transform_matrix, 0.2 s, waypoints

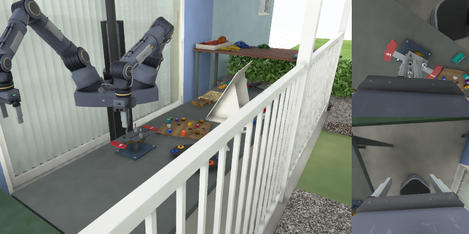R 480 -422 159, 0 0 -100, -69 -73 0, 103. L 570 33 133, 0 0 -100, -93 37 0, 13. Base. Camera 1619 34 597, -90 18 -39, 20 98 0
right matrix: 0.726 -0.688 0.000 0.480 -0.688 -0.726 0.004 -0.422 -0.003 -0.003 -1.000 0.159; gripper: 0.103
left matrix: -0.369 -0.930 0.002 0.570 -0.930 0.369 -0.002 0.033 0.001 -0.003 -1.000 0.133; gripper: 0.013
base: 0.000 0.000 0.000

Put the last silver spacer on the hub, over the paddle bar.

left matrix: -0.368 -0.930 0.002 0.570 -0.930 0.368 -0.002 0.033 0.001 -0.003 -1.000 0.131; gripper: 0.000
